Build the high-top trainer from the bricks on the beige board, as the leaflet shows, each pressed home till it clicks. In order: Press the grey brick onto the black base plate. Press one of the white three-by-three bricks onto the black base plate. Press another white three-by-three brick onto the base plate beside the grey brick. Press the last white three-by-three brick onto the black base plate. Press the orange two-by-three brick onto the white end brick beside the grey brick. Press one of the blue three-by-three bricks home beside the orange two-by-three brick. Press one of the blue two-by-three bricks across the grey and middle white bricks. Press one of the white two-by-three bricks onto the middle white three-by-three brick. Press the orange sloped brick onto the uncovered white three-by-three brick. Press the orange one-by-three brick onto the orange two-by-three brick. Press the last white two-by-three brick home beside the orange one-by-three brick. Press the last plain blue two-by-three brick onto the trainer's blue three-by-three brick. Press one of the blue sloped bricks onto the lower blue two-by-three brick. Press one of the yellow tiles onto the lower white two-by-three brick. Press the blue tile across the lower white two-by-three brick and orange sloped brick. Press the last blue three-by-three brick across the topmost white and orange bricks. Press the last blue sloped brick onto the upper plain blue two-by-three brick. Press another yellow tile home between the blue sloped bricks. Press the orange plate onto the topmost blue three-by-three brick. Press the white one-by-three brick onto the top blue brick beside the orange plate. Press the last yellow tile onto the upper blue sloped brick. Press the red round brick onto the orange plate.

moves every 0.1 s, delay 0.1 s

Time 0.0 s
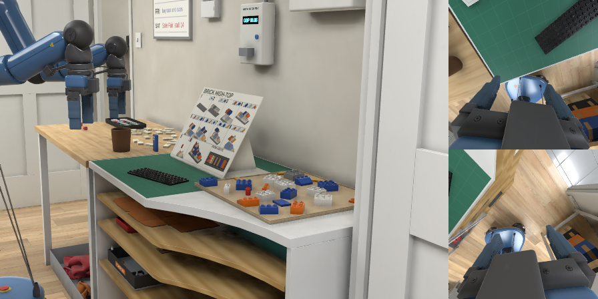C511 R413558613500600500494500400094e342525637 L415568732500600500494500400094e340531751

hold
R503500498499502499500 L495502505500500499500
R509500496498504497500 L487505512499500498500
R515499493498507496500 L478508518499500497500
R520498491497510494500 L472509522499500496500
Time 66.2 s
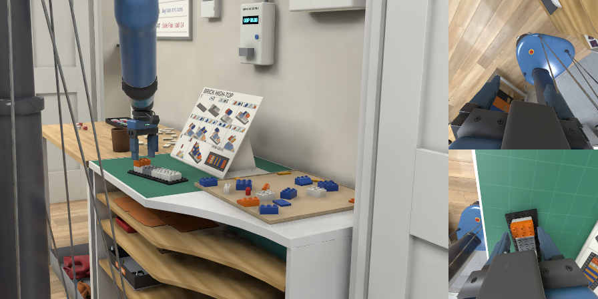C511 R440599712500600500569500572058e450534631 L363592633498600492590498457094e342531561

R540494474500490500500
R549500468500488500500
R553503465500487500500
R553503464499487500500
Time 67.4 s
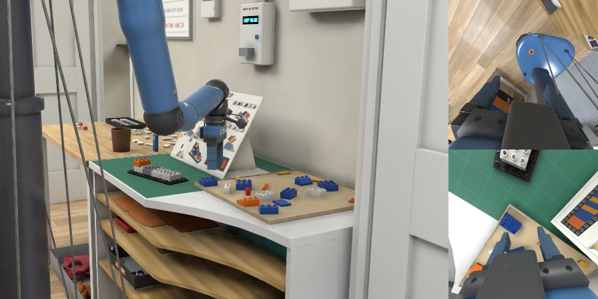C511 R503599671500600500522500598058e469550600 L363592633498600492590499457094e343531561

R539507474500490499500
R528509481499493499500
R517508490499496499500
R507506496
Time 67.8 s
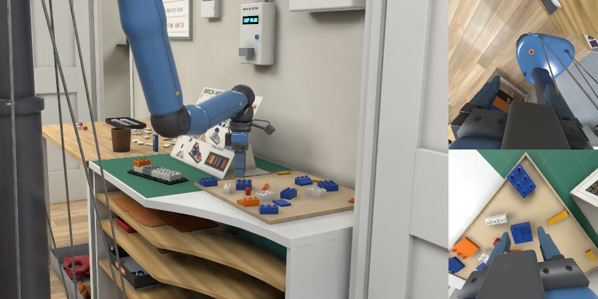C511 R522603659500600500507500600058e474551596 L363592633498600492590499457094e342531561

R502504499
R500502499500500500500
R500500500
hold
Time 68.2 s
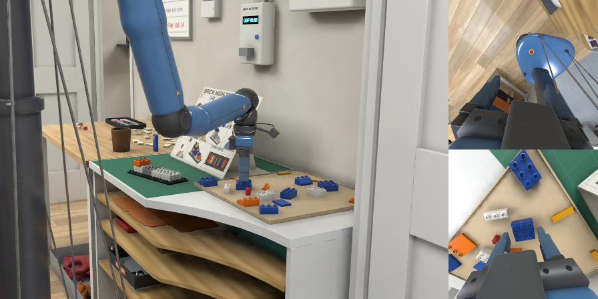C511 R522604659500600500506500600058e474551596 L363592633498600492590499457094e342531561

hold
R500506500
R501512500
R501514500
R500512500
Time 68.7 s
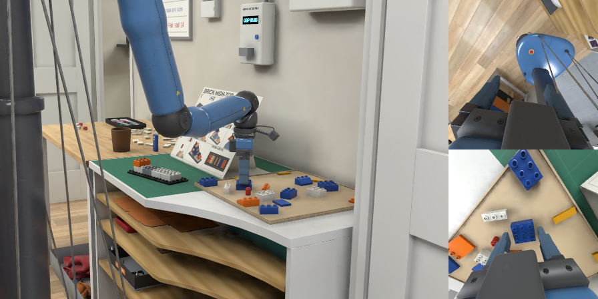C511 R523607659500600500506500600058e474551596 L363592633498600492590499457094e342531561

R500507500
hold
hold
R500499500500499500460
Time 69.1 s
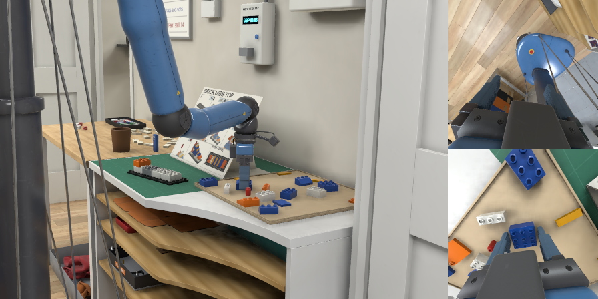C511 R523610659500600500506500600058e474551596 L363592633498600492590499457094e342531561

R500500500500499500460
R500500500500500500460
hold
R500499500500500500460
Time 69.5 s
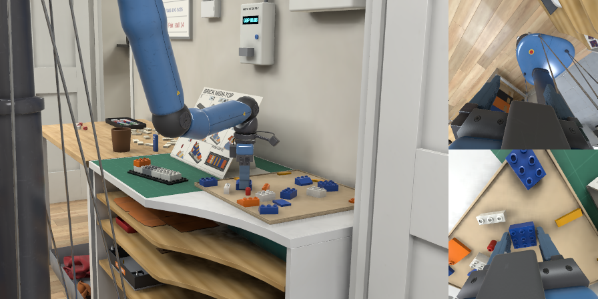C511 R523610659500600500505500600047e474551596 L363592633498600492590499457094e342531561

R500500500500500500490
R500499500500500500490
R500497500500500500490
R500493500
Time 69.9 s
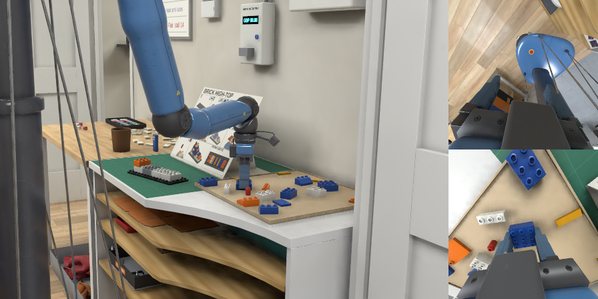C511 R523610659500600500505500600046e474550596 L363592633498600492590499457094e342531561

R500488500
R500484500
R500482500
R500482500
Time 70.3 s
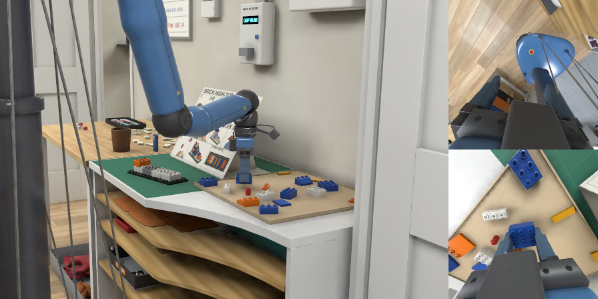C511 R523603659500600500505500600046e474550596 L363592633498600492590499457094e342531561

R500487500
R500492500
R500496500
hold
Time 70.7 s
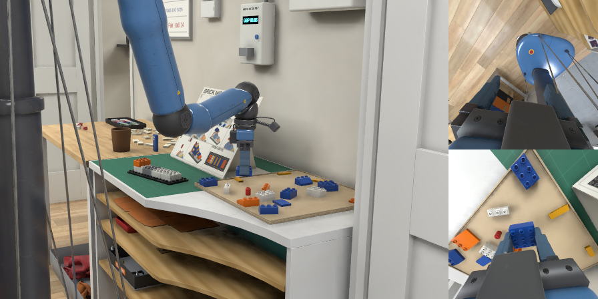C511 R523599659500600500505500600046e474550596 L363592633498600492590499457094e342531561

hold
R493499504500502500500
R485499509500504500500
R473499516500507500500
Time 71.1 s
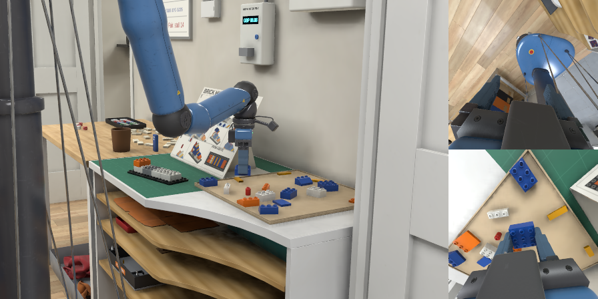C511 R520599661500600500508500600046e473550597 L363592633498600492590499457094e342531561

R462499523500510500500
R452499530500513500500
R446498534500515500500
R444498535500516500500
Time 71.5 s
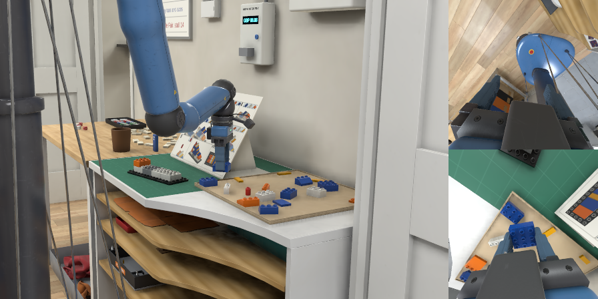C511 R503599671501600499524500597046e469550599 L363592633498600492590499457094e342531561

R443498535501516501500
R443498535501515501500
R443498535500515501500
R443498536500516500500
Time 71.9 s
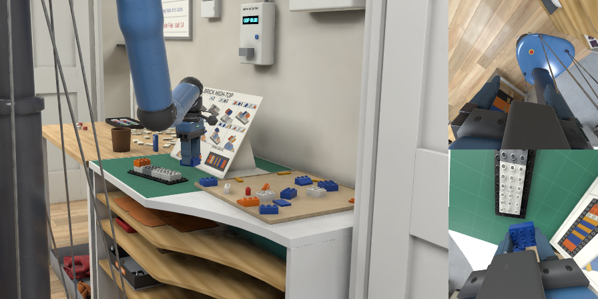C511 R474598688500600499549500587046e462547609 L363592633497600492590499457094e342531561

R444498536501516500500
R449501532501514501500
R455504528500512501500
R467507521500509501500
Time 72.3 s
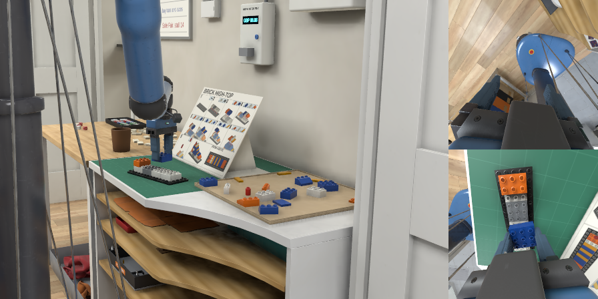C511 R452599701500600499566500575046e455541622 L363592633498600492590499457094e342531561

R479510514501506500500
R490510506501503500500
R497508501
R500504500
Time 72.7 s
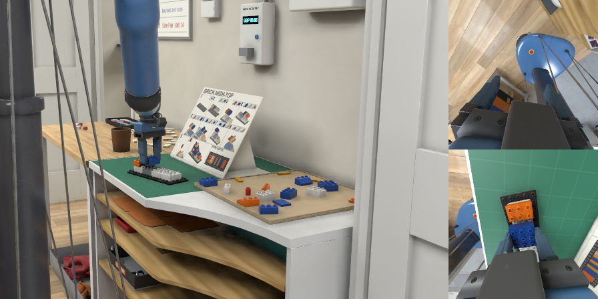C511 R446603705500600500571500571046e452539625 L363592633498600492590499457094e342531561

hold
hold
hold
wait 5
R498501503
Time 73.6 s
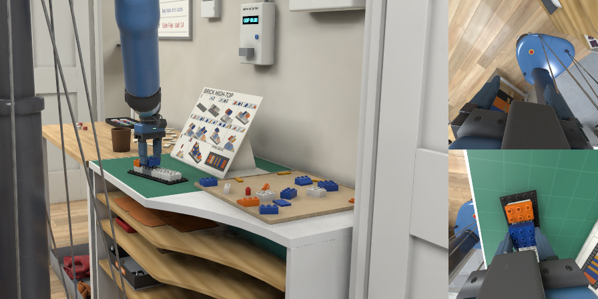C511 R446603705500600500570500571046e452539625 L363592633498600492590499457094e342531561

R497503506
R498504505
R499504501
R500503500
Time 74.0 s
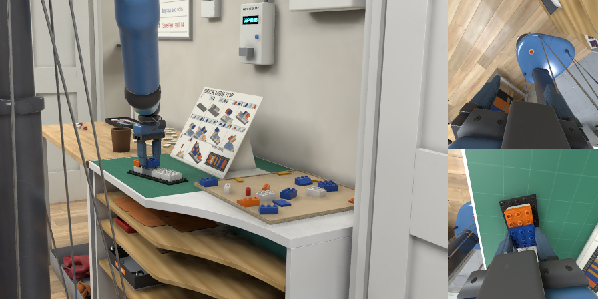C511 R445605707500600500570500571046e452537627 L363592633498600492590499457094e342531561

R500503500
hold
hold
hold
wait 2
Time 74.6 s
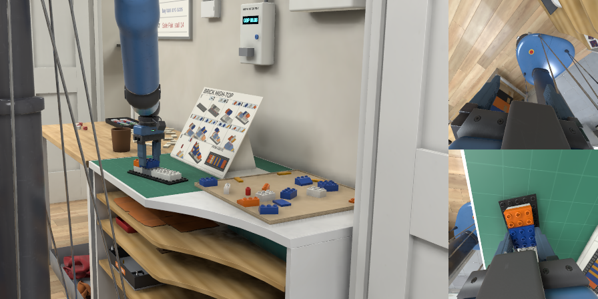C511 R445605707500600500570500571046e452537628 L363592633498600492590499457094e342531561

R500505499
R500507499
R500510499
R500512499
R500515499
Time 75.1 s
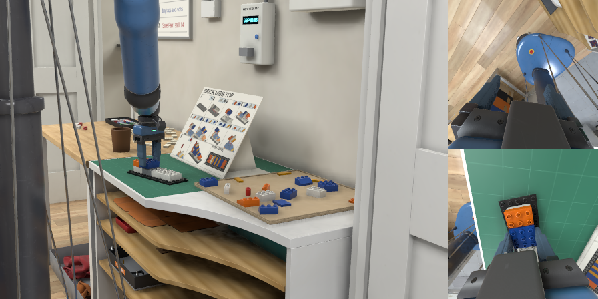C511 R445605707500600500570499571046e452537628 L363592632498600492590499457094e342531561

R500517499
hold
hold
hold
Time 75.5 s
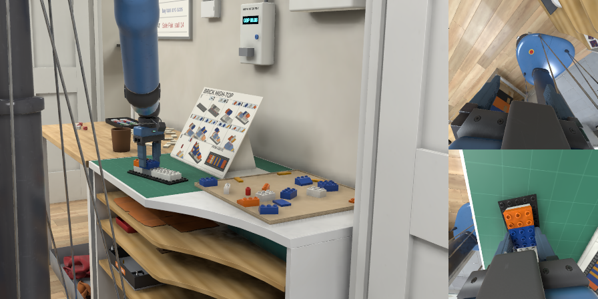C511 R445606707500600500570500571046e452536628 L363592632498600492590499457094e342531561

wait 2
R500507499
R500501499499500500512
R500499499
hold
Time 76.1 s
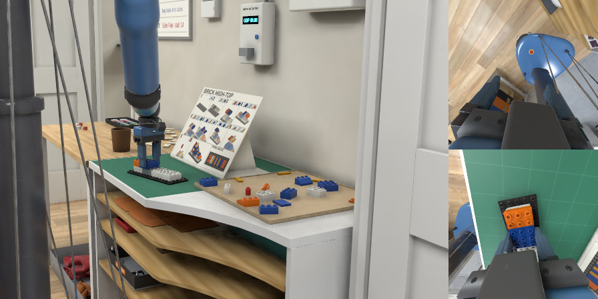C511 R445606707500600500570500571046e452537628 L363592633498600492590499457094e342532561

hold
hold
hold
hold
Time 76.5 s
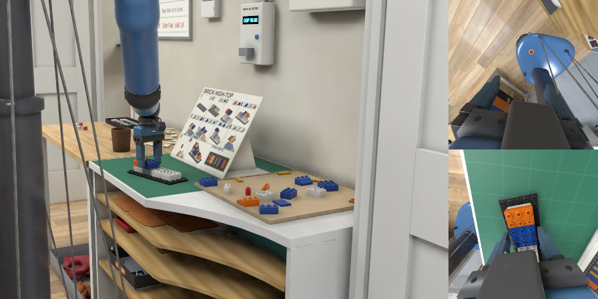C511 R445606706500600500570500571058e452537628 L363592633498600492590499457094e342531561

R500496501
R501491500
R504485497500501500500
R508482492500502500500
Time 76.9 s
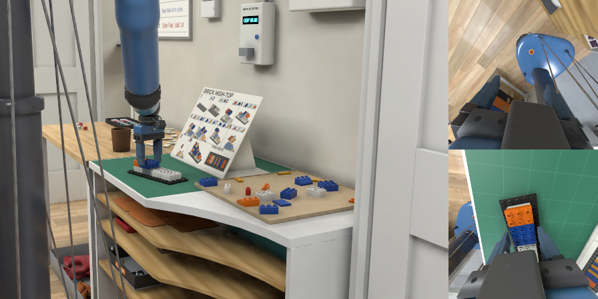C511 R445603706500600499571500571058e452538627 L363592633498600492590499457094e342531561

R519484484500504500500
R530489475500506500500
R542497466500508500500
R550502460500510500500
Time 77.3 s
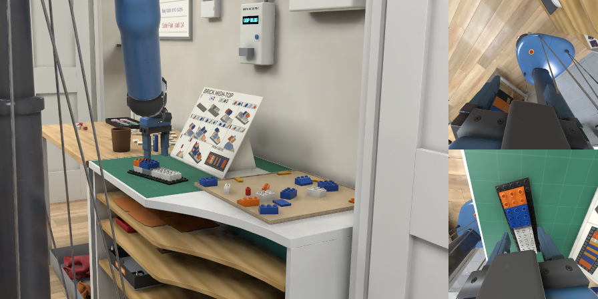C511 R453597700500600500574500567058e455542620 L363592633498600492590498457094e343531561

R553505456500510500500
R553506456499510500500
R552507457499511500500
R549507460500510500500
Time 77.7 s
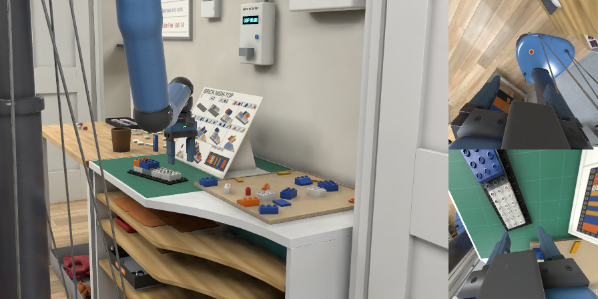C511 R479599680499600500585500553058e463551600 L363592633498600492590499457094e343531561

R539509467500508499500
R529510476499506499500
R517509486
R508508494
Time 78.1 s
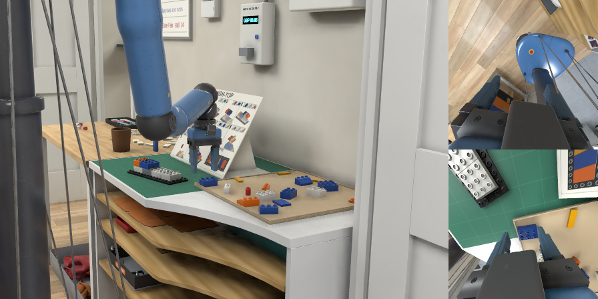C511 R494603667499600500590501543058e465553593 L363592633498600492590499457094e343531561

R503504499500501499500
R500501500
hold
hold
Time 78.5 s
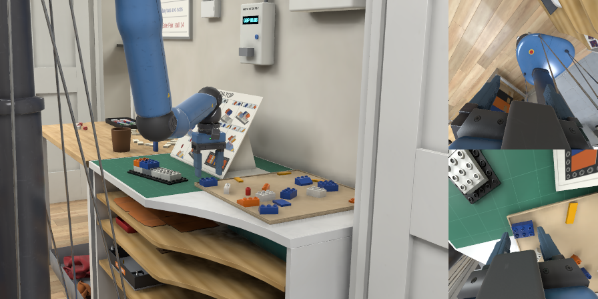C511 R495604666500600500590500543058e465553593 L363592633498600492590499457094e342531561

hold
R500506500
R500512501
R500514501500499501500
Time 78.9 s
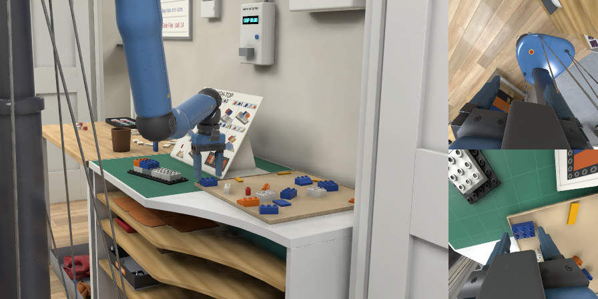C511 R495606666500600500590500543058e465553593 L363592633498600492590499457094e342531561

R500512500
R501507500
hold
hold
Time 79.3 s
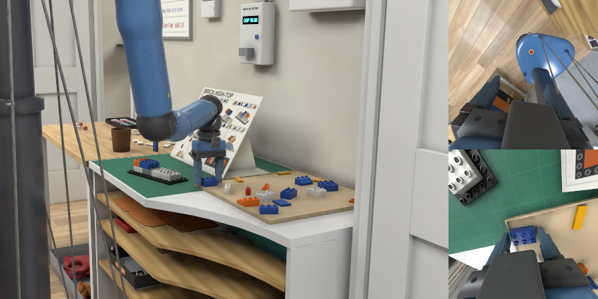C511 R495610667499600500590501543058e465553593 L363592633498600492590499457094e342531561

R500500500500500499460
R500500500500500500460
R499500500500500500460
R500500500500500500460
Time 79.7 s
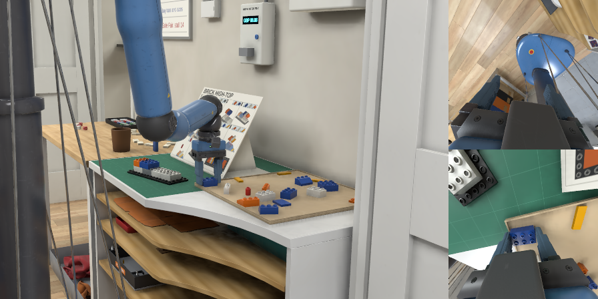C511 R495610667500600500590500543047e465553593 L363592633498600492590499457094e342531561

R500499500500500500490
R500497500500500500490
R500493500500500500490
R500488500
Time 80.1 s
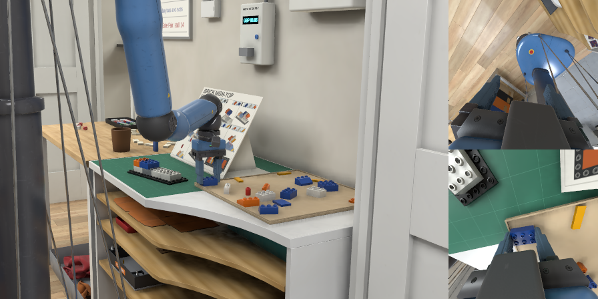C511 R495609667500600500590500543046e465553593 L363592633498600492590499457094e342531561

R500484500
R500482500
R500482500
R500486500
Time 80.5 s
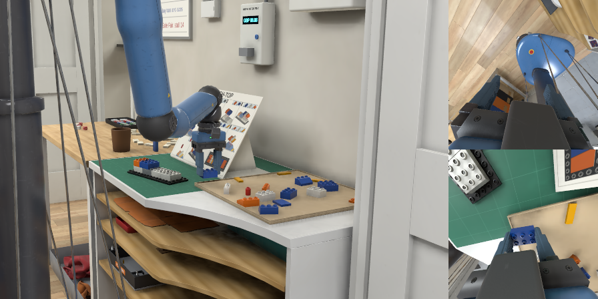C511 R495601667500600500590500543046e465552593 L363592633498600492590499457094e342531561

R500492500
R500496500
hold
hold
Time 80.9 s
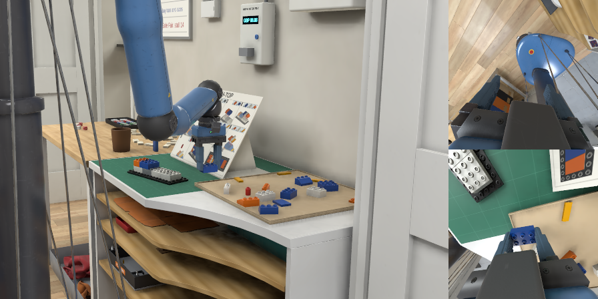C511 R495599667500600500590500543046e465552594 L363592633498600492590499457094e342531561

hold
R495500504500499500500
R488499509500497500500
R477498517500495500500
R468498525500493500500
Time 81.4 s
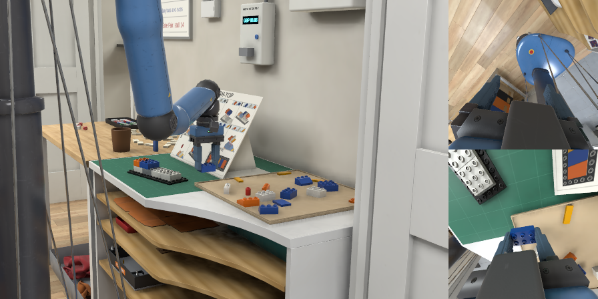C511 R493599669500600500589500545046e465552595 L363592633498600492590499457094e342531561

R460498532500491500500
R454497535501489500500
R452497536501489501500
R453498536500489501500
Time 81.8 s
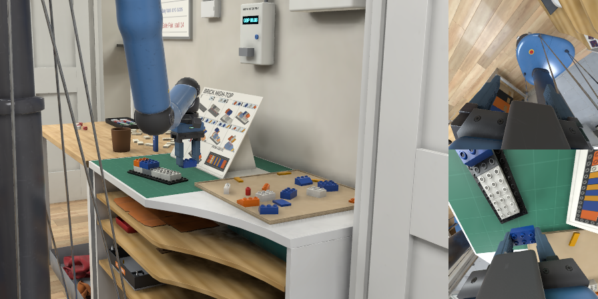C511 R473598683500600500581500559046e461549606 L363592633498600492590499457094e342531561

R458500533500490500500
R464503528501492500500
R474508520501494501500
R484511512500496501500
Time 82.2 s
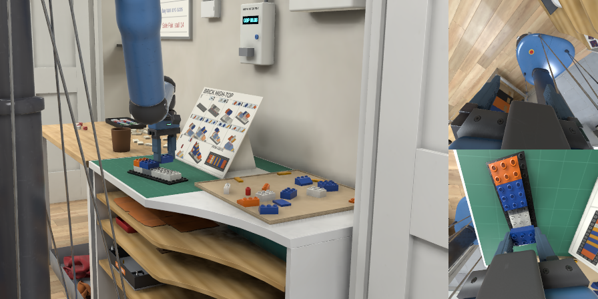C511 R457599695501600500573500568046e457545616 L363592633498600492590499457094e342531561

R493510506
R498507502
R501503500501500500500
R501501499
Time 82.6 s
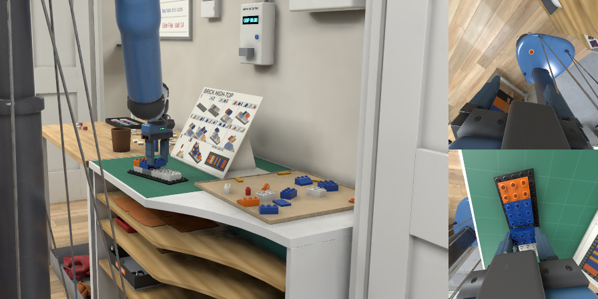C511 R452603699500600500571501571046e455543619 L363592633498600492590499457094e342531561

hold
R500500500
hold
hold
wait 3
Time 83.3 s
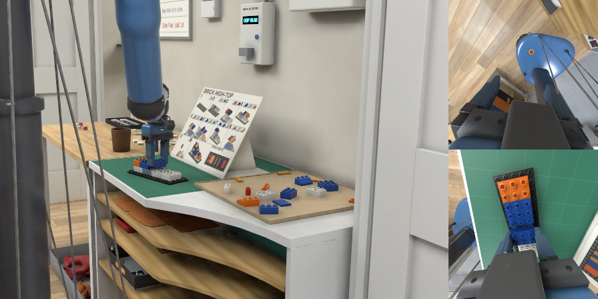C511 R453603698500600500571500571046e455543618 L363592633498600492590499457094e342531561

R498501503
R497503505
R497503504
R499503501
R500504500
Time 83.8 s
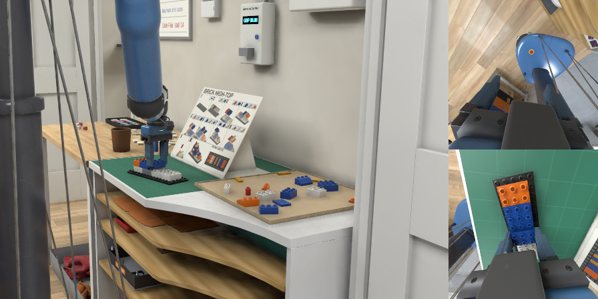C511 R452604700500600500571500571046e455542620 L363592633498600492590499457094e342531561

R500503500
R500502500
hold
hold
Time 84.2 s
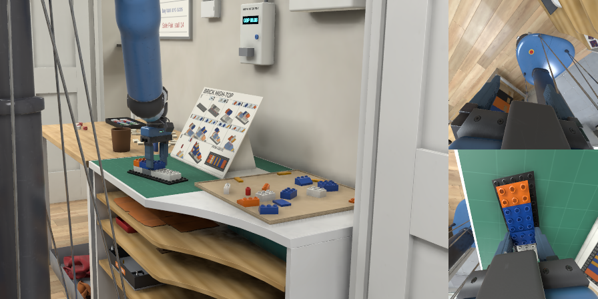C511 R452605700500600500571500571046e455542620 L363592633498600492590499457094e342531561

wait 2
R500504500
R500506500
R500508499
R500511499
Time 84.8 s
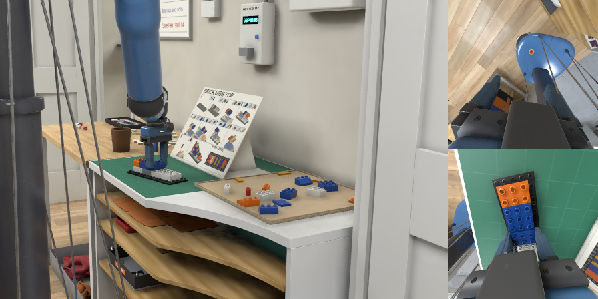C511 R452605700500600500571500571046e455542620 L363592633498600492590499457094e342531561

R500513499499500500500
R500512499
hold
hold
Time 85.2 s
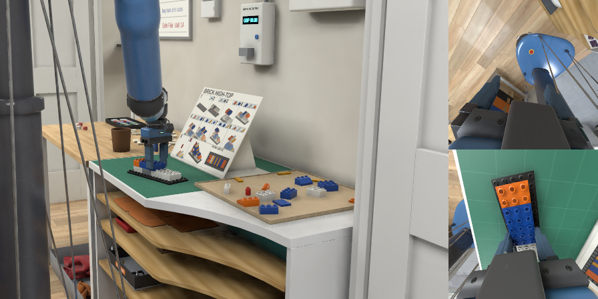C511 R452606700500600500571500571046e455541621 L363592632498600492590499457094e342531561

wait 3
R500506499
R500501499500500500512
R500500499
hold
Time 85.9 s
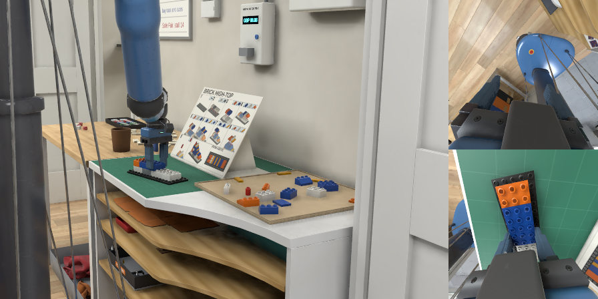C511 R452606700500600500571500571046e455542620 L363592633498600492590499457094e342532561

R500499499
hold
hold
hold
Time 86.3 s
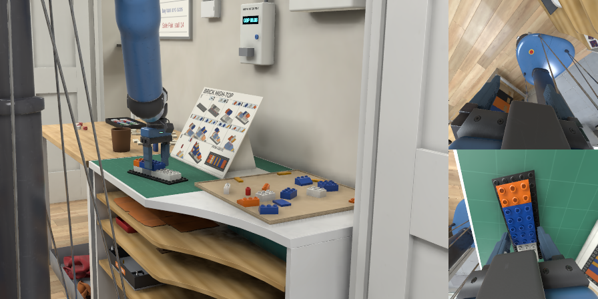C511 R452606700500600500571500571058e455542620 L363592633498600492590499457094e342531561

R500497500
R501492500
R504485498500501500500
R509481495500503500500
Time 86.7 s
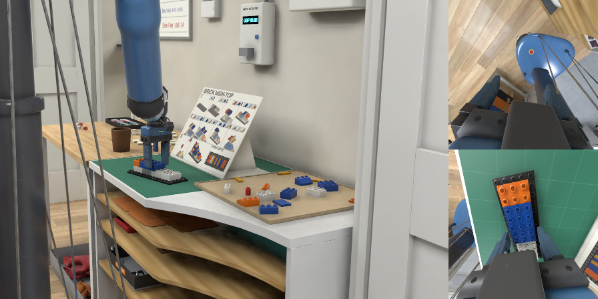C511 R452604700500600500571500571058e455542620 L363592633498600492590499457094e342531561

R520483490500508500500
R533487484500513500500
R546494477500517500500
R555499472499520500500
